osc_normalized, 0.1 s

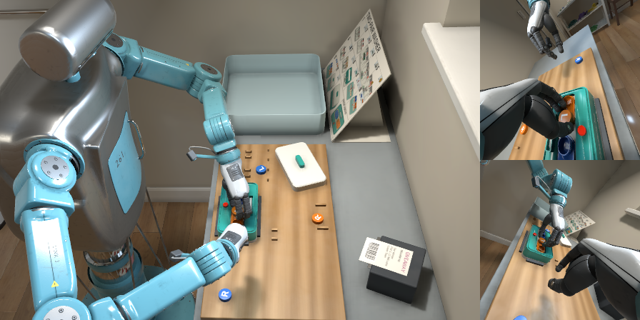R 419 -203 130, 1 25 -97, 42 88 23, 9, tips 15 29 124, 15 64 125, 6 44 74. L 414 -29 84, 0 -2 -100, -51 86 -2, 33, tips 15 -22 124, 24 -70 125, 6 -70 125. Base. Camera 513 -891 1067, -7 73 -68, 100 5 -5

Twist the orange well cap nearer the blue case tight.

[0.000, 0.000, 0.000, 0.000, 0.000, 0.000, 0.81, 0.000, 0.000, 0.000, 0.000, 0.000, 0.000, 0.000, 0.000, 0.000, 0.000, 0.000, 0.000, 0.000, 0.000, 0.000, 0.30, 0.000, 0.000, 0.000, 0.000, 0.000, 0.000, 0.000, 0.000, 0.000, 0.000, 0.000, 0.000]
